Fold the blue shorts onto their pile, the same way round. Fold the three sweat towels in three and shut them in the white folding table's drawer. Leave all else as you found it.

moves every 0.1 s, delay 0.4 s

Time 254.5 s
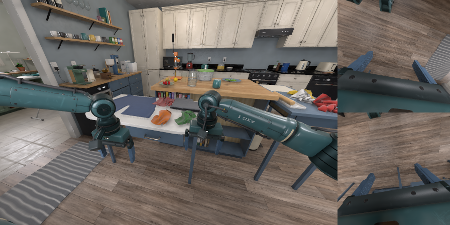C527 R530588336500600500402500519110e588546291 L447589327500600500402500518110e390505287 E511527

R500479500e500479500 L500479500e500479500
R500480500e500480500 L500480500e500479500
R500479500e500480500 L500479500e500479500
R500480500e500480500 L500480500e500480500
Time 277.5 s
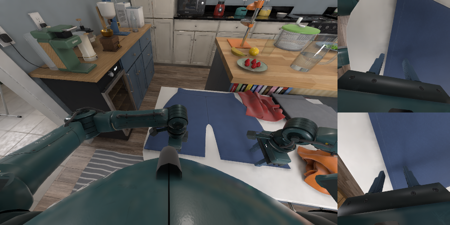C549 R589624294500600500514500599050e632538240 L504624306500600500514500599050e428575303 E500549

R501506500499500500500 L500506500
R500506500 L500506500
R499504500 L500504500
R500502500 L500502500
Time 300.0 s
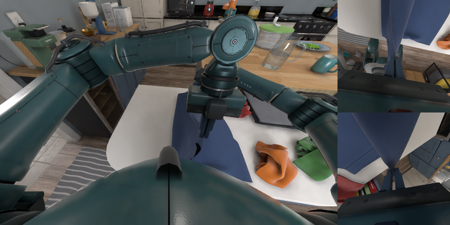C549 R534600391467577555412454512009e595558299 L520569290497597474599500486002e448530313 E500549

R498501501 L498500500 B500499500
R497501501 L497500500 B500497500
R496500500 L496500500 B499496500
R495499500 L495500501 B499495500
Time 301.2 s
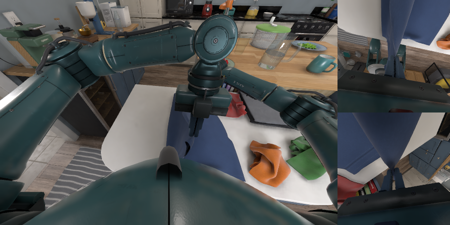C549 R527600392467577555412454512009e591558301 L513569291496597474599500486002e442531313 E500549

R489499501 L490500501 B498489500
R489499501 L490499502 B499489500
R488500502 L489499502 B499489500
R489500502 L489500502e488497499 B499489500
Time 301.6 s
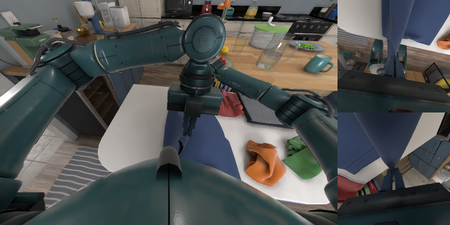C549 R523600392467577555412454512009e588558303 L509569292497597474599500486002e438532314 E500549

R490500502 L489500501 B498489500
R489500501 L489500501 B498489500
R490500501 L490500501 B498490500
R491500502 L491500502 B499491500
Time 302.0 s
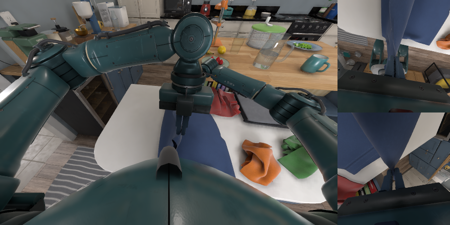C549 R518600393467577555412454512009e584558305 L504569292496596474599500486002e432532313 E500549

R491500502 L491500501 B499491500
R491500501 L491500501 B499491500
R492500501 L492499501 B499492500
R493500501 L493499501 B499493500
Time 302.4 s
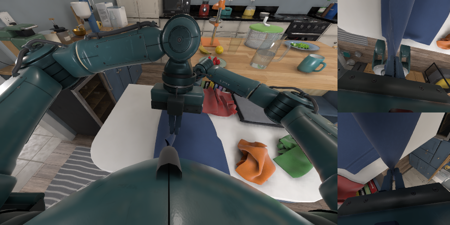C549 R514600394467577555412454512009e581558306 L500569293496597474599500486002e428532313 E500549

R494500501 L493500501 B499494500
R494500500 L494500500 B499495500
R496500500 L496500500 B499496500
R497500501 L497500500 B500496500
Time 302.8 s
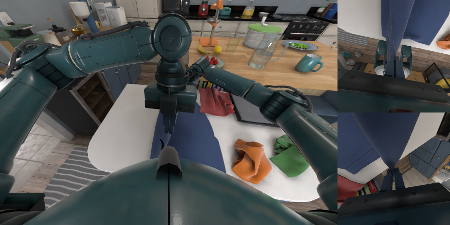C549 R511600394467577555412454512009e578558307 L497569293496597474599500486002e425532312 E500549

R498500501 L498500500
hold
hold
L499500500 B499499500
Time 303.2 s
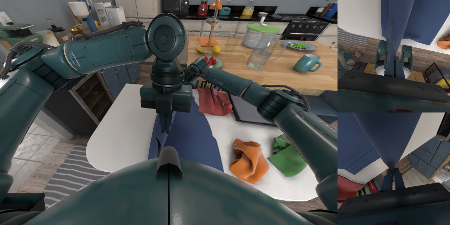C549 R509600394467577555412454512009e577558308 L494569294496597474599500486002e423533312 E500549

R499500500
L499500500
R498500500 B500499500
R498500501 L498500500 B500498500
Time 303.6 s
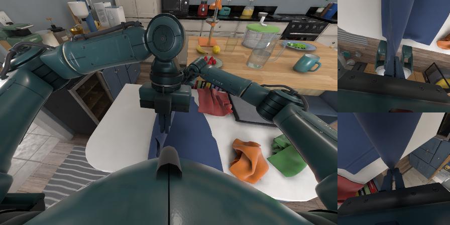C549 R508600394467577555412454512009e576558308 L494569294496596474599500486002e423533312 E500549

R498499501 L498500500 B500497500
R498499500 L498499500 B500497500
R496500500 L497499500 B500497500
R496500500 L496500501 B499497500
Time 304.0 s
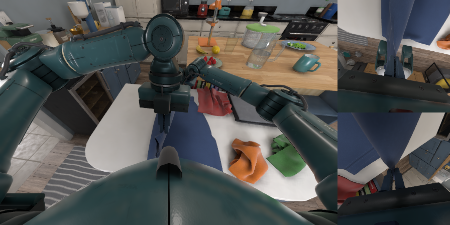C549 R508600394467577555412454512009e576558308 L494569294496596474599500486002e422533312 E500549

R496500501 L496500501 B499497500
R497499501 L496500500 B499496500
R496500501 L496500500 B500496500
R496500501 L496500501 B500495500
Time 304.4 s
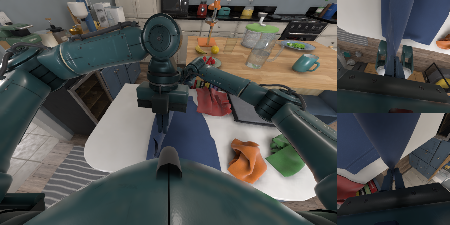C549 R506600394467577555412454512009e575558308 L492569294496596474599500486002e421533311 E500549

R495500501 L496499501 B499495500
R495500500 L495499500 B499495500
R495500500 L495500500 B499495500
R495500501 L494500501 B500495500
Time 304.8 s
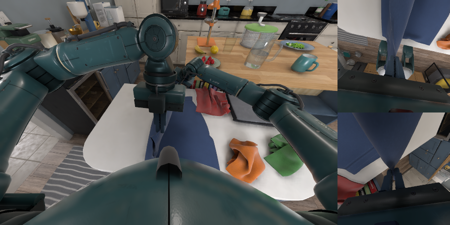C549 R505600395467577555412454512009e573558309 L491569294496596474599500486002e419533311 E500549

R501500500 L501500500
R501500500
hold
hold
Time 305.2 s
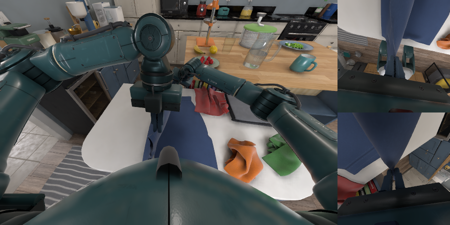C549 R503600395467577555412454512009e572558309 L489569294496597474599500486002e418534311 E500549

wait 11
R502501500 L505503499
R504502500500500501500 L510506498e508496502
R506504499499499501500 L515509498499500500500e510490502
R507505499499499501500 L518511498499500500500e515494503
R508507499499499502500 L521513497e520502504
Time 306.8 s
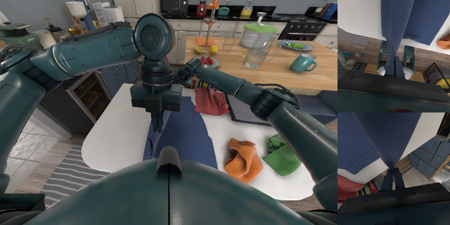C549 R503600395467577555412454512009e572558309 L489569294496596474599500486002e418534311 E500549

R509506500499499502500 L523514497499500500500e522505504
R510507499498499502500 L525515497
R509506499 L524514497498499500500
R510506499499499502500 L524514497
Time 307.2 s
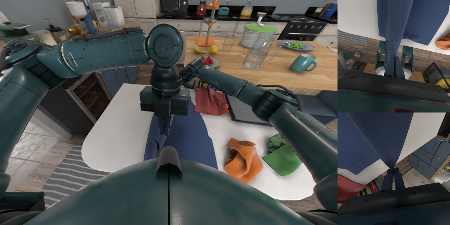C549 R506602395466577554413453512008e574559308 L496573293496596473599500486002e425532312 E500549

R510507499499499502500 L523516497499500500500
R510508499499499502500 L523516497499500500500
R509508499499499502500 L522516497
R510508500498499502500 L521518497499500500500
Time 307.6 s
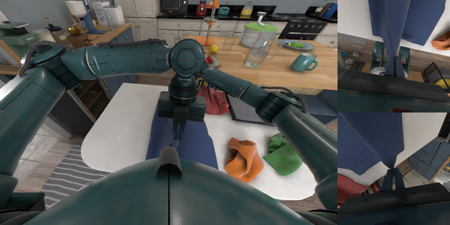C549 R510603394463577552414451512008e577560307 L506578292496596471599500486002e435534313 E500549

R509507500 L520519497
R508508499499499502500 L520520497499500500500
R507508499499499502500 L518520497
R507508499499500502500 L518521498499500499500
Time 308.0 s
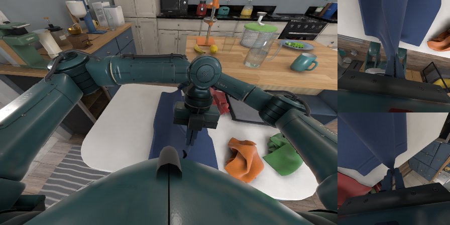C549 R514607394460577550415448511008e580562305 L515585291495595470599501486002e444538314 E500549

R506507499499500502500 L518522498
R506508499499499502500 L518522498499499500500
R506509500 L517523498
R506511500499499501500 L518524497499500500500
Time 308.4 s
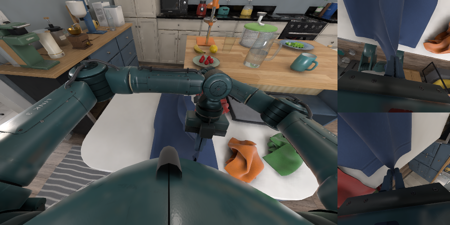C549 R517610394457577548416446511008e581563304 L522593290495595469599501486002e450542313 E500549

R507511499499499502500 L518525497
R506511499499499502500 L516524498499500500500
R506510499498499502500 L513523499
R503509500 L511523499
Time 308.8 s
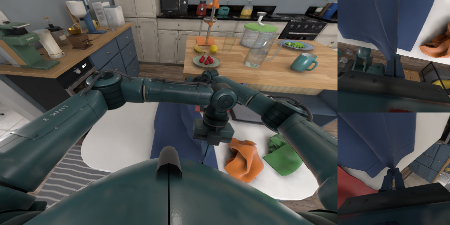C549 R519613393455576547418445511008e582565303 L529602289495594467599500487002e457548311 E500549

R503508500498499500500 L509523498
R503509499 L508522499
R503508499499499500500 L507519499
R503507499 L505514499
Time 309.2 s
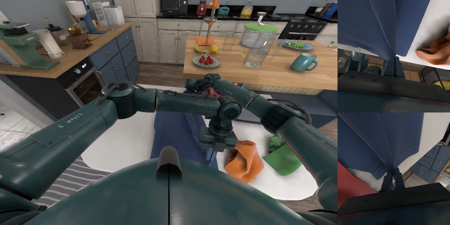C549 R522618393452576544419443511008e582567302 L536613288495594466599501486002e464553308 E500549

R501504500 L504509499
R501502500499500500500 L502505499
hold
hold
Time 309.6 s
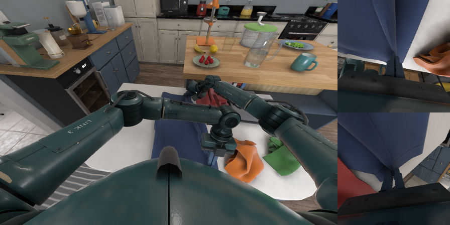C549 R523621393452577542419443511008e581568302 L539622288495594466599501486002e468558305 E500549

hold
hold
hold
hold
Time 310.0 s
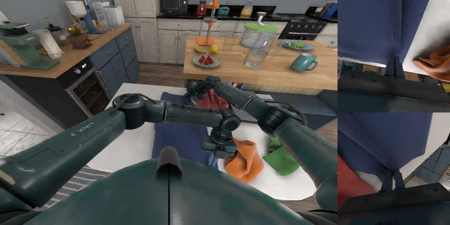C549 R523622393452577541419443512008e581569302 L540624287495594466599500486002e469560304 E500549

R501500500500500500512 L502501500499500498513
R503501500500500500520 L504501500499500496521
R506500500 L506501499499500494500
R507500499500500500513 L507500499499499493515
R508499499 L508499499499500493500
R510499498 L509499499499500492504
R511498498 L509499499499500492500
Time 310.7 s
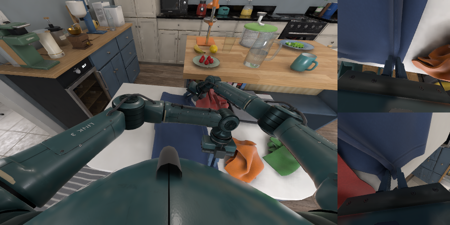C549 R524622393452577541419443512026e581569302 L541624287498594465599497486019e468561305 E500549

R511498498 L510498499499500491500
R513496499 L511496498499500490500
R514494498 L511495499499500491500
R512491498 L508492499500500494500
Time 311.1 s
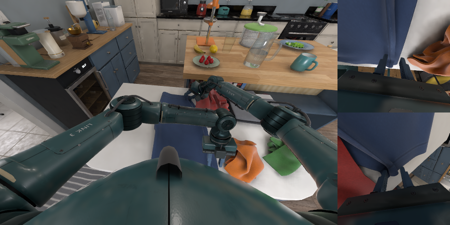C549 R528622392452577541419443512034e584569301 L545624287509593464598486486033e465563305 E500549

R510488497 L505489500
R508483496 L502485501502499500500
R510479494 L500482502503498501500
R509476489498499496500 L497480502504496502500
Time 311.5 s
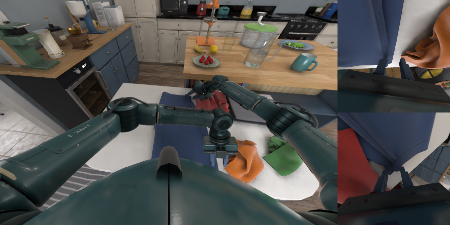C549 R533620391452577541419443512034e588568299 L549622286520591463595473487033e463564305 E500549

R508475485495497492500 L493480504504493504500e496482507
R506476485494497491500 L489480506505492506500e494478508
R504481486494498492500 L486481507505491506500
R502487489496498493500 L487484505505492506500
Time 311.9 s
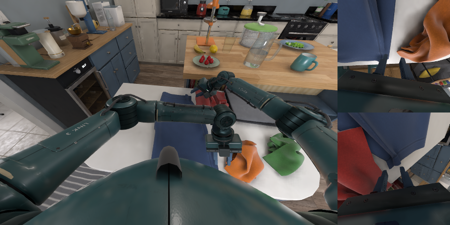C549 R537612389452577541419443512034e594564298 L550616287521592466596473488033e462560307 E500549

R501491492497498495500 L489487504504493505500
R501495496 L492492503503495504500
R500498499 L495495503502497503500
L498497501
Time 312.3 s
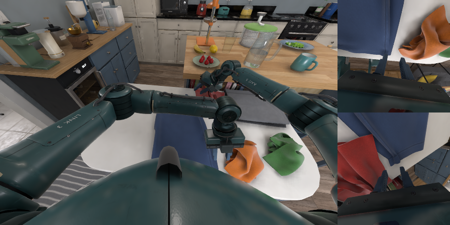C549 R539604384460585534412453513034e596558298 L546608289518595474598480496033e460554309 E500549

hold
L500500500
hold
B499500499
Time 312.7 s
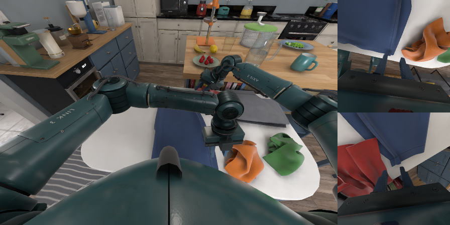C549 R539602382463588531410458512034e596556299 L542604290515597480599486503033e459549310 E500549

B493501489
B484504472
B502500503
B503499505
hold
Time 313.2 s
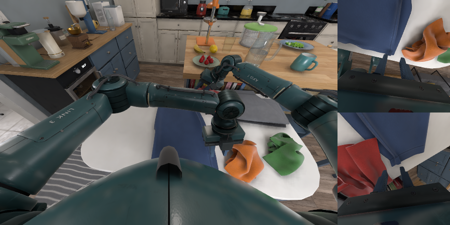C549 R539602382463588531410458512034e596556299 L542604290514597480599486503033e459549310 E500549

hold
hold
hold
hold
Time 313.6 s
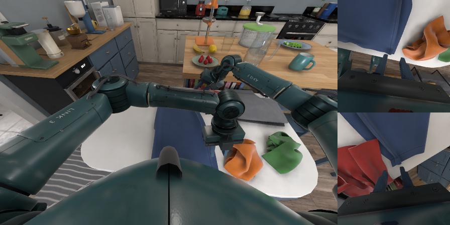C549 R539601382463587531410458512034e596556299 L542604290514597480599486503033e460549310 E500549

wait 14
B501500501
B501500502
hold
L500500500 B500500499
hold
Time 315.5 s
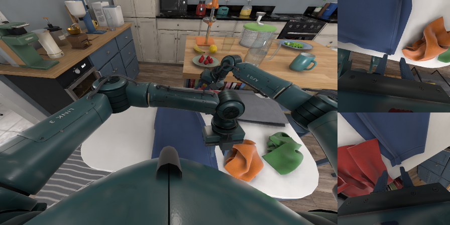C549 R539601382463588531410458512034e596556299 L542604290514597480599486503033e459549310 E500549

B500500501
hold
hold
L500500500
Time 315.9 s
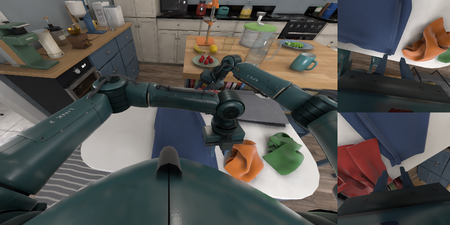C549 R539602382463588531410458512034e596556299 L542604290514597480599486503033e459549310 E500549

R500497500500500500500e500497500 L500497500e500497500
R500490500e500490500 L500490500e500490500
R500482500e500482500 L500482500e500482500
R500475500e500477500 L500476500e500477500
R500472500e500475500 L500472500e500475500
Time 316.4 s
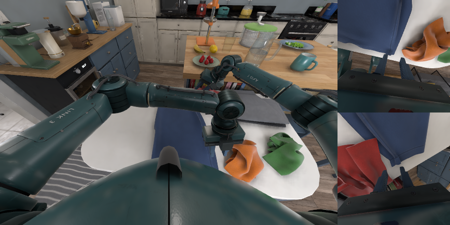C549 R539601382463587531410458512034e596556299 L542604290514597480599486503033e459549310 E500549

R500473500e500475500 L500473500e500475500
R500500500 L500500500
hold
hold
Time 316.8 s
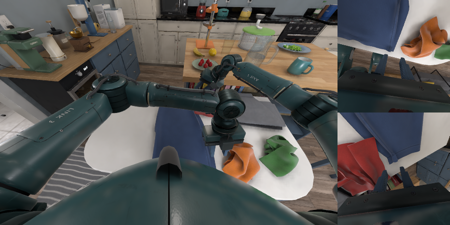C549 R539601382463587531410458512034e596557299 L542603290514597480599486503033e459550310 E500549

hold
hold
R500500499500500500540 L499500500500500500540
R502500496499503500540 L494498502501497501540
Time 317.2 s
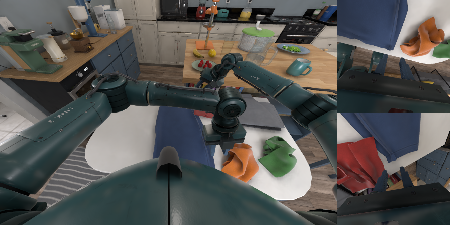C549 R539600382463587531410458512034e596555299 L542602290514597480599486503033e459548310 E500549

R503499492497506500540 L487496505501494502540
R505498487495509499540 L480494508502492502536
R506497483493510499540 L475493511503490503500
R507497479492512499536 L470491512503488504500
R508497478492514499500 L467491512503486505500
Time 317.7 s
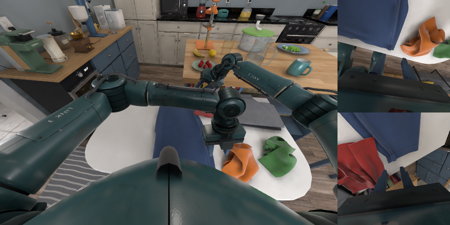C549 R540600381464588531411458515035e597555298 L540602291514597481599487506052e457547311 E500549

R508497478492514499500 L466491513503486505500
R508496478491514499500 L466491513503486505500e474486502
R507496477491514499500 L467490513503486505500e474486501
R507496477491514499500 L467490513503486505500e474487500
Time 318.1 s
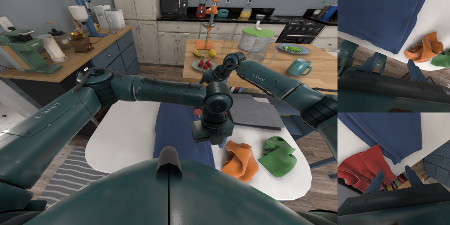C549 R542599374469591528413461531066e600554296 L531599295512598486598490518083e449545313 E500549

R508497477491514499500 L467491513503486505500e473489499
R507496478491514499500 L466491513503486505500e474489498
R506497478492514498500e504496497 L470494514503486504500e476491497
R505499478492514498500 L473497515503486504500
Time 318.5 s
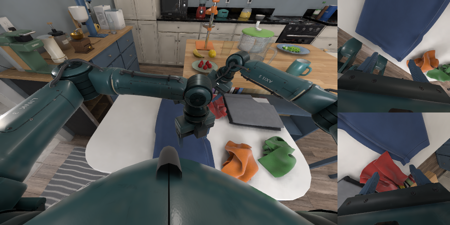C549 R545598364477595522423468555084e605552293 L515595301507600494591496540084e435539314 E500549

R502502480493514499500 L479503517502486503500
R499503483494515499500 L485507519500486501500
R494507485495516498500 L488510521500485500500
R491510488496515498500 L490512521500485500500
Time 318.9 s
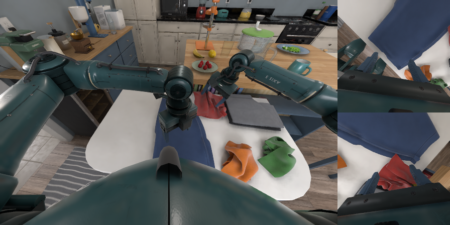C549 R548597356482597516434476571084e608551291 L503592306503600499583499556084e427536313 E500549

R489511488496515498500 L491513522500485500500
R489511488496516498500 L491514522500485500500
R489511488496516498500 L490513521500485500500
R488511488497516498500 L491513521500485500500
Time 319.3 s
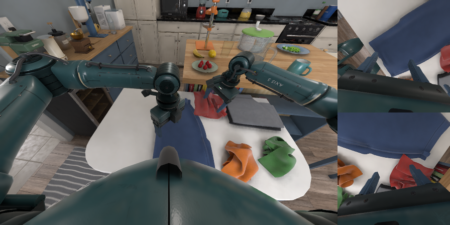C549 R548598348487599511451484586084e609551290 L496595313500600500569500572084e420537311 E500549

R488511488497516498500 L491513522500485500500
R489510489496516498500 L491513522500485500500
R489511488496516498500 L490513522500485500500
R489511488497515498500 L491513521500486500500
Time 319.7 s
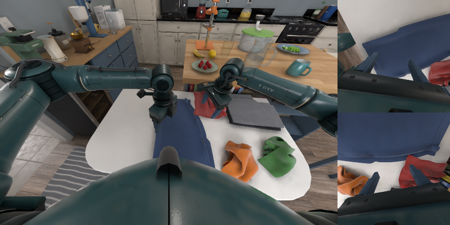C549 R543602343492599508471490595084e606554292 L492600322500600500552500586084e417540310 E500549

R490510489497514498500 L492512519500487500500
R492507492497512498500 L493509516501489500500e500501500
R494505493498509499500 L495506512501492500500
R496504495499505499500 L497504508500494500500
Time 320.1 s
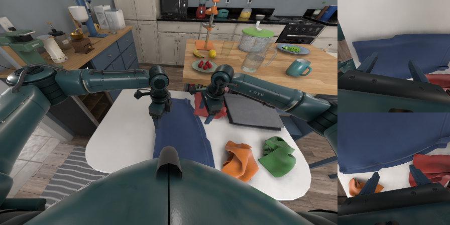C549 R539607338497600504494496600084e603556294 L488606331500600500532500595084e416543310 E500549

R498502497499502500500 L499503504
hold
hold
hold
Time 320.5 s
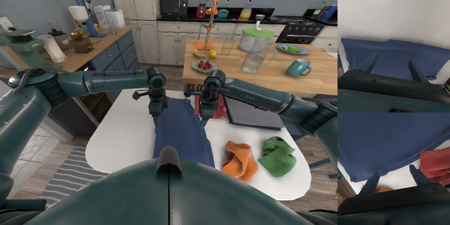C549 R535610334500600501511499599084e600559295 L484610338500600500516500599084e415544309 E500549

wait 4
R500503500e500501501 L501502500e500502500
R500509500e500507501 L501509500e500508500
R500515500e500515500 L500516500e499515500
R500517501e500517500 L499517500e499517500
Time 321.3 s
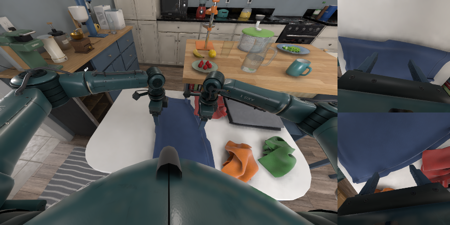C549 R535611333500600500513500599084e599559296 L484611339500600500514500599084e416545310 E500549

R500513500e500513500 L500512500e499513500
L500505500
R500500500
hold
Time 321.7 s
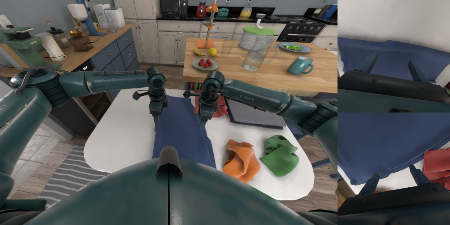C549 R535611333500600500513500599084e599558296 L484611339500600500514500599084e416545310 E500549

hold
L500500500
B497501500
B488506500
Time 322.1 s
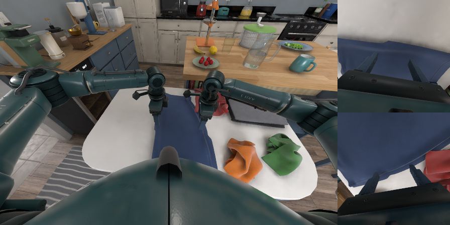C549 R535610334500600500513500599084e599558296 L484610339500600500514500599084e416545310 E500549

B475514500
B465519500
B463520500
B470515500
B485508500
